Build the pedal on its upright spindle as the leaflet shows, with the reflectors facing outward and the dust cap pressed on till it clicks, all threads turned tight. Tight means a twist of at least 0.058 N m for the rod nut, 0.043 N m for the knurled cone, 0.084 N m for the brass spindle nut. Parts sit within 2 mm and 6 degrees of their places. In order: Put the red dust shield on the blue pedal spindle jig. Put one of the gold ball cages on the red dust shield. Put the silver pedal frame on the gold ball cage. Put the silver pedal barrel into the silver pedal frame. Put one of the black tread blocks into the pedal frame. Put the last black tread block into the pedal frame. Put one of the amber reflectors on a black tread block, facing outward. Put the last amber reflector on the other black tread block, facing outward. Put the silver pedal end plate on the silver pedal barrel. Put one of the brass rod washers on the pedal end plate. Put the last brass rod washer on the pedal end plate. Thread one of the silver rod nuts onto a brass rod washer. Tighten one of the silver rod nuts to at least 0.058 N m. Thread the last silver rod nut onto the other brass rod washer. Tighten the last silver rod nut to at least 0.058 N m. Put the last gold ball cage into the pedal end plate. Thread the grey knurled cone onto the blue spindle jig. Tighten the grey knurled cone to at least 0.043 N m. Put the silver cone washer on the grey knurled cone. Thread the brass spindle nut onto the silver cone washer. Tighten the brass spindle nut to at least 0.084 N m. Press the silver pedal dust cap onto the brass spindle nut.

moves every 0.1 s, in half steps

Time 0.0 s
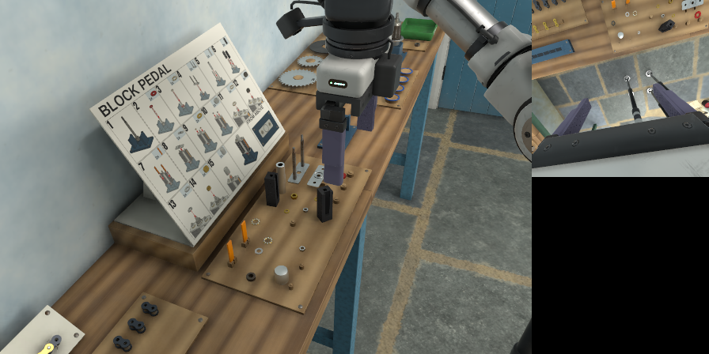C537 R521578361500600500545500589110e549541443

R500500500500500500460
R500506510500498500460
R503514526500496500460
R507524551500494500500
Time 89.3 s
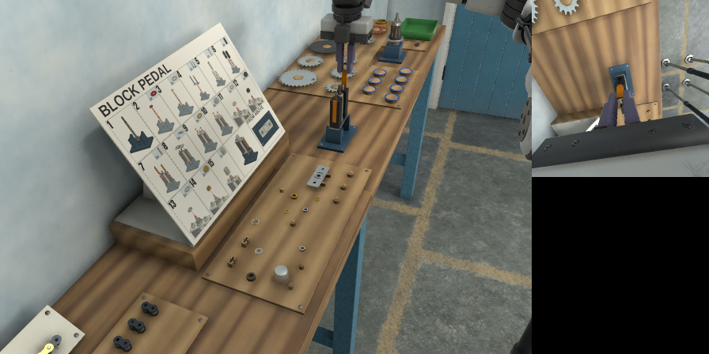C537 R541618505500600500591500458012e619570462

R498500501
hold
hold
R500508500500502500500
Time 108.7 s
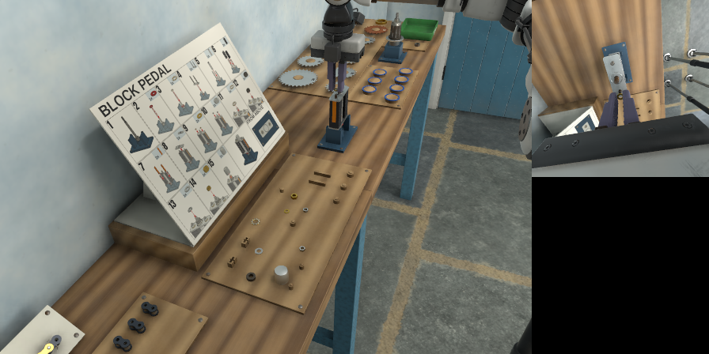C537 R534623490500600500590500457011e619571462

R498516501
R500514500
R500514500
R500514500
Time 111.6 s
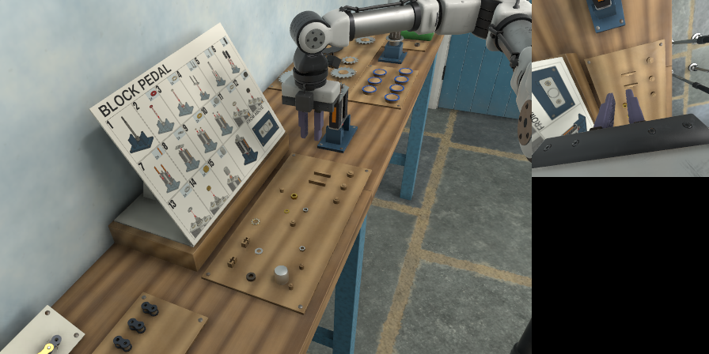C537 R515634454500600501590500457021e605574465

R455540413e444518507
R455540413e434518504
R455542413e432520501
R458546419e432526498
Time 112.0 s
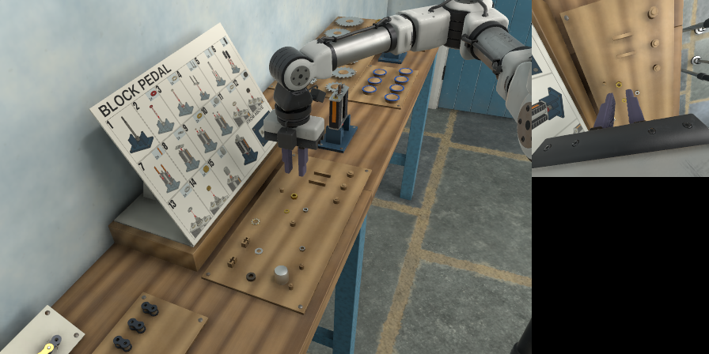C537 R505644435501600500590500457021e591578466

R464550429e438530496
R475544453e459522497
R488536476
R495520491
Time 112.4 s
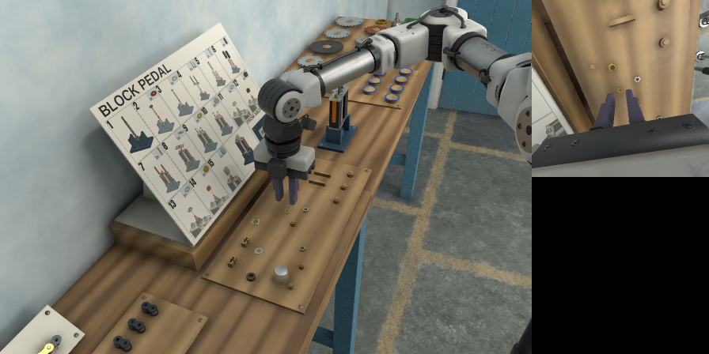C537 R501652426500600500590500457021e581583465

hold
hold
hold
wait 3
R500512500
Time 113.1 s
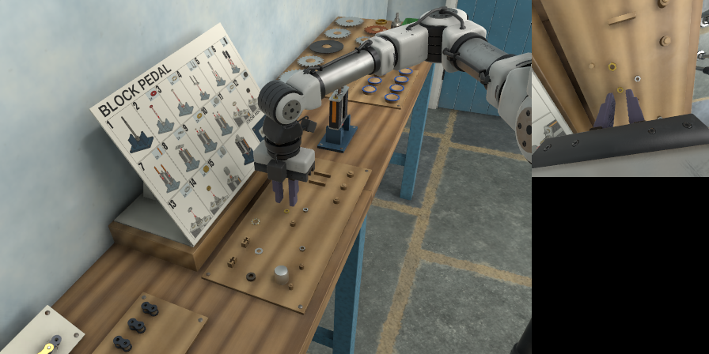C537 R501653426500600500590500457021e581584465

R499524498
R497528500
R498524501
R500518500
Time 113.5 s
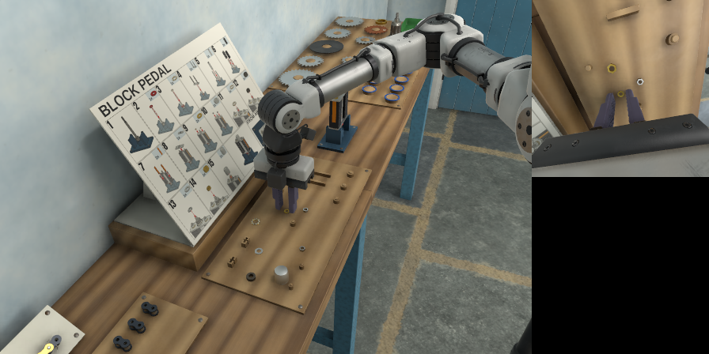C537 R500658426500600500590500457021e580587465

R500514500
hold
hold
R500502500500498500497
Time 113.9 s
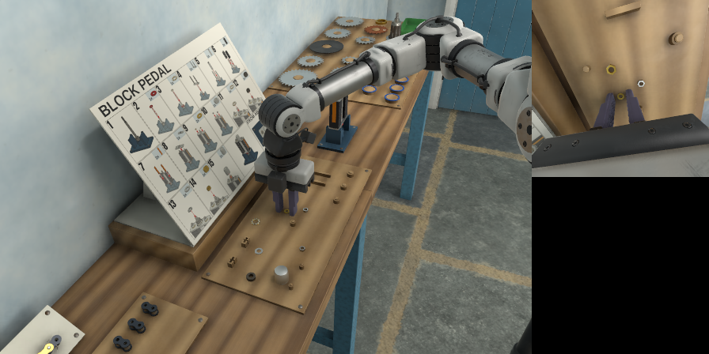C537 R500659426500600500590500457021e580588465

hold
hold
hold
R500502500500500500497
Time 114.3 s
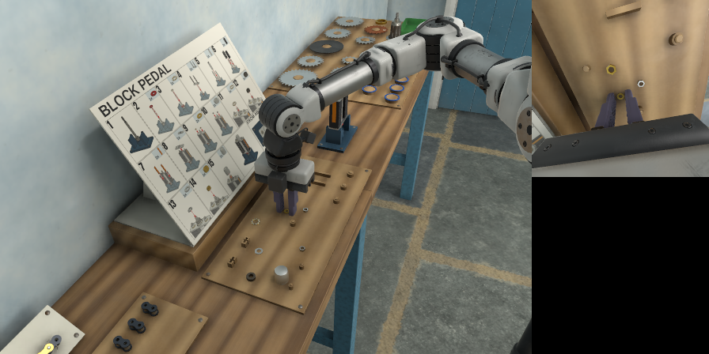C537 R500659426500600500590500457018e580588465

hold
R500502500500500500497
hold
R500502500500502500497
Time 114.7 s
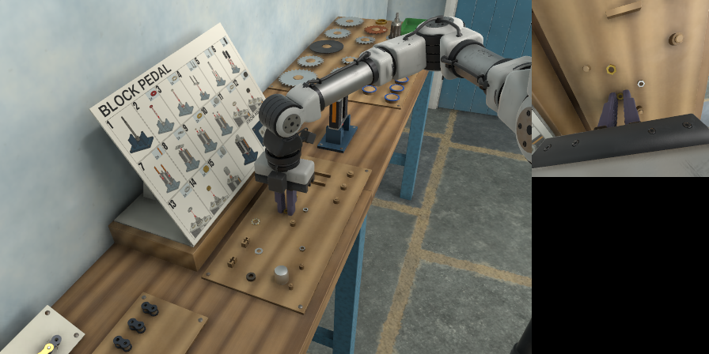C537 R500659426500600500590500457012e580588465

hold
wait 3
R500502500500500500496
R500502500500500500508
hold
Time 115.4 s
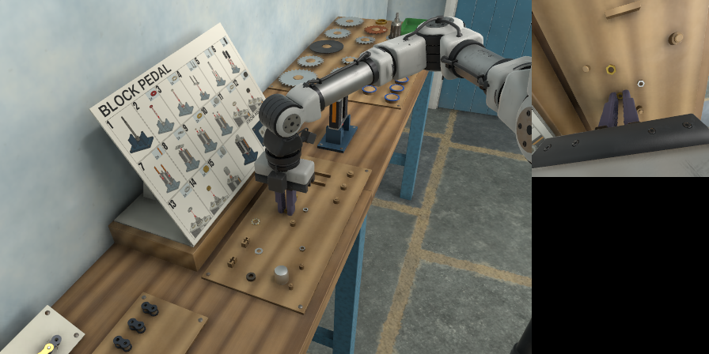C537 R500659426500600500590500457011e580588465

hold
hold
hold
hold
hold
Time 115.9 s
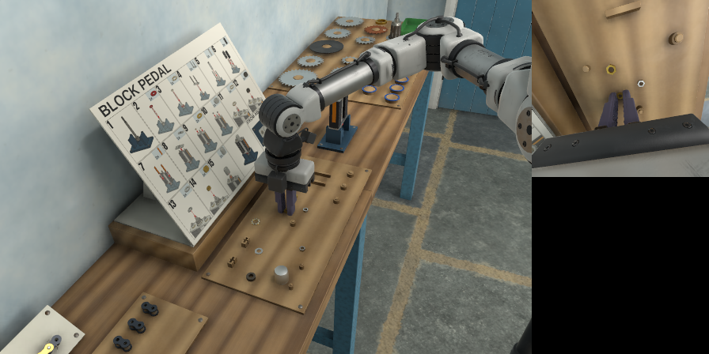C537 R500659426500600500590500457011e580588465

R500486500
R501468502e504478502
R507444512e512464503
R514430527e529460505
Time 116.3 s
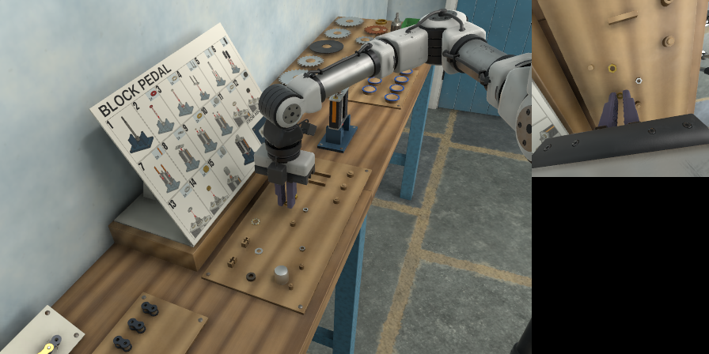C537 R501653427500600500590500457011e582584465

R525430547e545462505
R533436563e557466503
R537446575e564474503
R538454580e564482500
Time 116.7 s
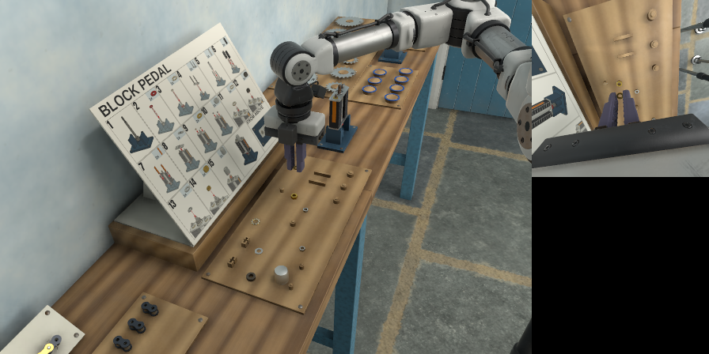C537 R508639440500600500590500457011e594576466

R542462581e562482497
R544468583e557486495
R542468584e556486493
R542470584e548488492
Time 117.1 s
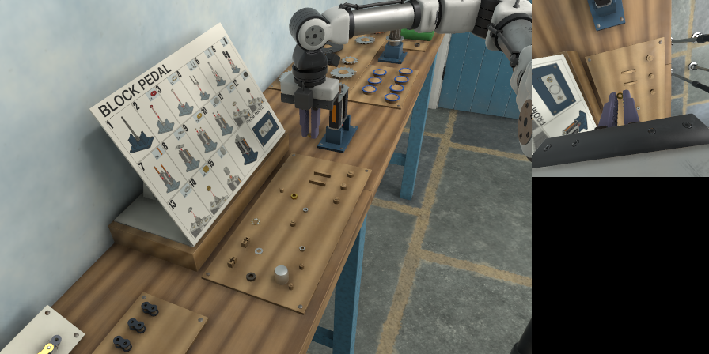C537 R515632456500600500590500457011e607573465

R542470584e542488492
R543470586e539488491
R545472585e532490492
R544470583e529490492
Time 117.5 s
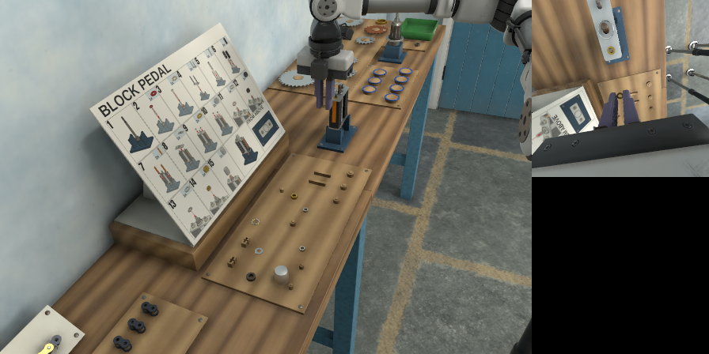C537 R526624477500600500590500457011e615571463

R542470584e521490494
R543474586e516492495
R542480581e512494496
R539490574e506496498
